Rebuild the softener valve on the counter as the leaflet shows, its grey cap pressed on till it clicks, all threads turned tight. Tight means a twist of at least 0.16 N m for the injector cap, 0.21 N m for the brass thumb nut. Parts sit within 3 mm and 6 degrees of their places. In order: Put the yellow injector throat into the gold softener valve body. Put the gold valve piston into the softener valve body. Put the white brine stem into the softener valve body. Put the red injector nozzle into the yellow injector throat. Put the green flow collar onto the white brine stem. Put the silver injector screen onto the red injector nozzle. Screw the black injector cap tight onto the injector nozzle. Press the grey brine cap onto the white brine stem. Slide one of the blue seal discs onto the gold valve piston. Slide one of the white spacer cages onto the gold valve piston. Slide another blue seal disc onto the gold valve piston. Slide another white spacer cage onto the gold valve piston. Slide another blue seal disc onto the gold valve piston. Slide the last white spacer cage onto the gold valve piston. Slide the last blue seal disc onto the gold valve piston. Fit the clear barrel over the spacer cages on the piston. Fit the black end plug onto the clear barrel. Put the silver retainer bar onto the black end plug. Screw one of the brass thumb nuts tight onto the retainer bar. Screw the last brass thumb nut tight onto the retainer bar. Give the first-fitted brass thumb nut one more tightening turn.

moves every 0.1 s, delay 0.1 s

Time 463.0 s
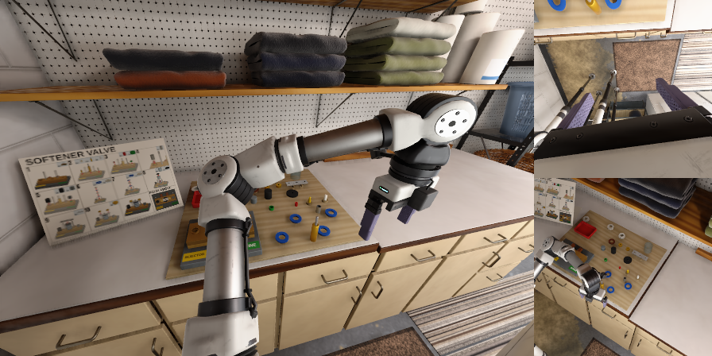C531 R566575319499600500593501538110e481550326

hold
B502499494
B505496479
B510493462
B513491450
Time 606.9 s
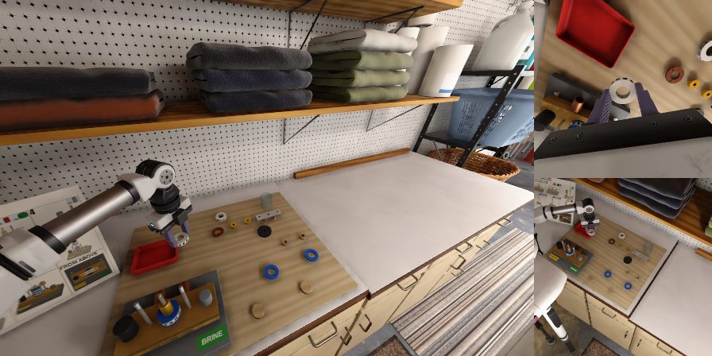C531 R435613342500600500538500593042e408564259

R513474442
R512471444
R512470444
R512474446
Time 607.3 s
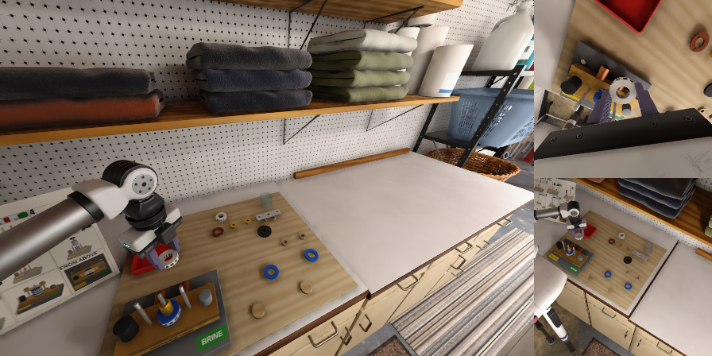C531 R441600315500600500538500593042e409558231

R510489455
R508507466
R504520481
R502526493
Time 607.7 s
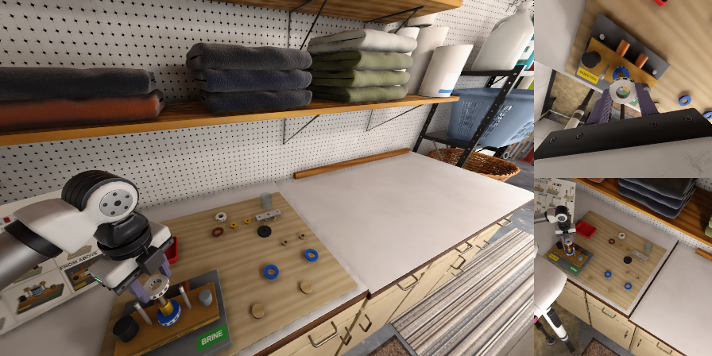C531 R444599300500600500538500593042e411560219

R501524499e499508497
R500519500
R500510500
R500503500
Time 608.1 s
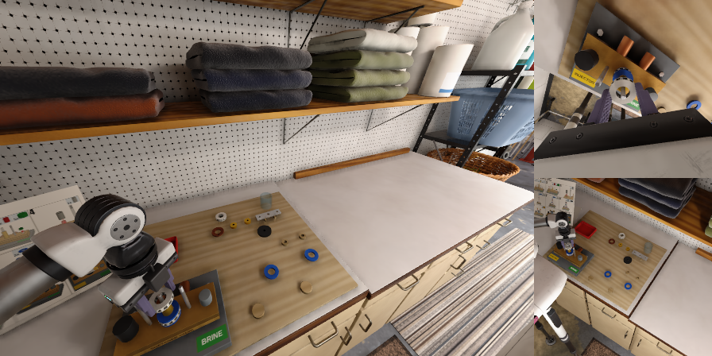C531 R445609299501600499538501593042e411564217

hold
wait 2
R500505500
R501511500
R501517500
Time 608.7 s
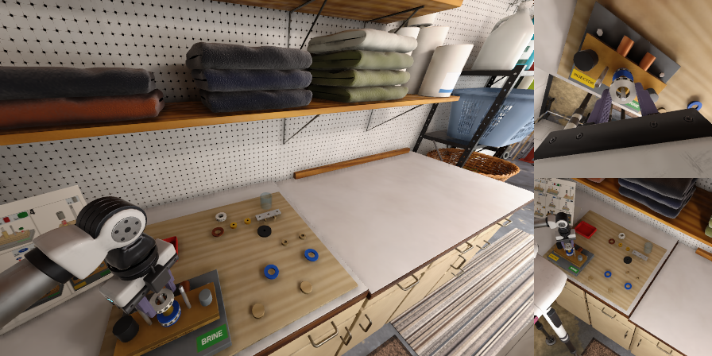C531 R445610299501600499538501593042e411565217

R500519500
R500517500
R500513500
R500507500
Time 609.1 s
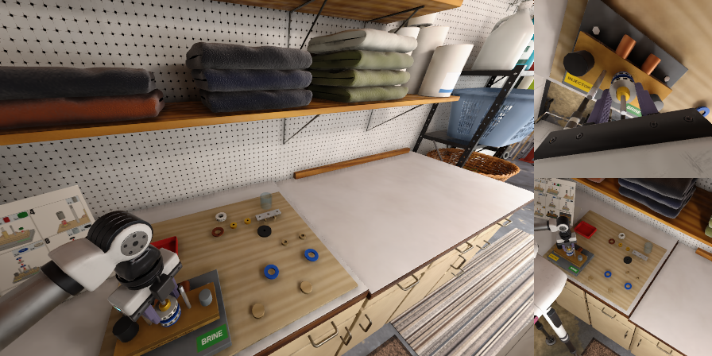C531 R445618299501600499537501593042e410569216

hold
hold
R500501500500500500512
hold
hold
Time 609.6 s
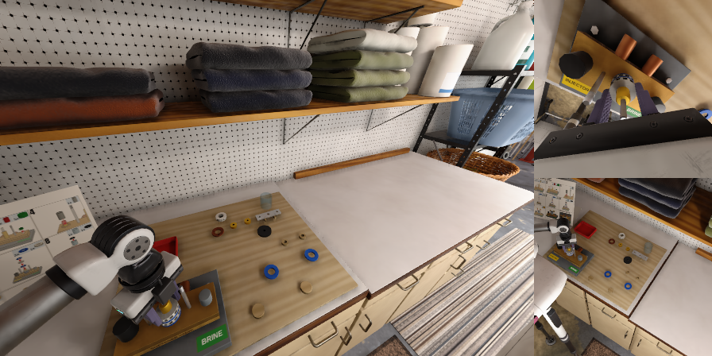C531 R445619299500600499537501593042e410569216

hold
hold
hold
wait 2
R500493500
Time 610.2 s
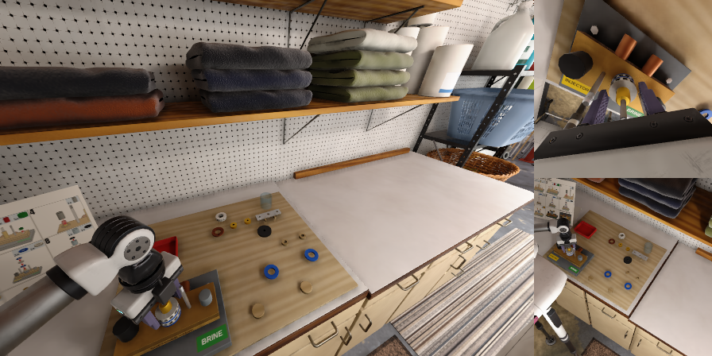C531 R445619299501600499538501593054e410569216

R500484500
R499472500
R500463500
R503461501
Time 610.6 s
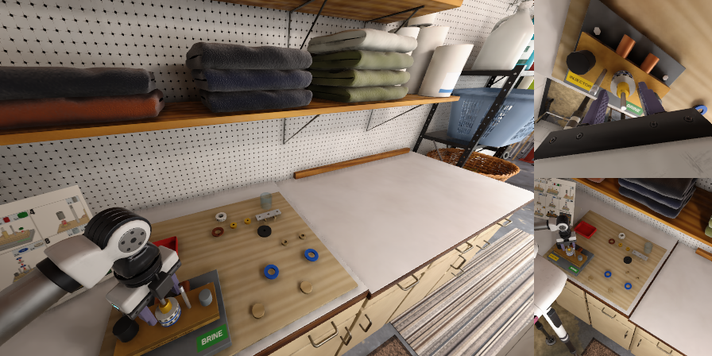C531 R445612299500600499538500593054e410566216

R508465505499500501514
R523476513e501474523
R538488521500500500500e501472535
R547501526
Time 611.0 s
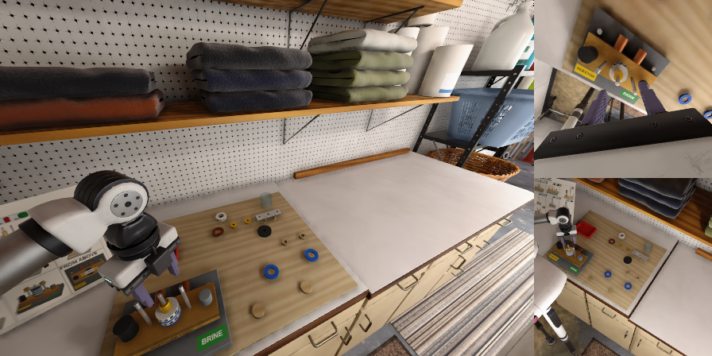C531 R449598302500600499538501593062e412557222

R549512527e497490556
R548522526e496502562
R546528526e497512565
R545532525e501517566
